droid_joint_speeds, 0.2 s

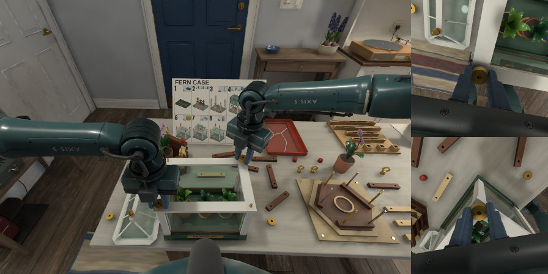R joints 96 26 -111 87 -82 72 -82, 501 -114 204, -1 0 -100, -64 -77 0, 22. L joints 84 38 -97 121 -99 85 82, 353 115 205, -1 2 -100, -3 -100 -2, 23. Torso joints 504. Base. Head 0 42. Camera 113 0 638, 74 0 -67, 0 -100 0

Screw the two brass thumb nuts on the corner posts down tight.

[0.06, -0.01, -0.09, 0.01, 0.05, -0.07, 2.07, 0.87, 0.14, -0.02, -0.15, 0.00, 0.05, -0.12, -2.06, 0.86, 0.000, 0.000, 0.000, 0.00, 0.00, 0.00]
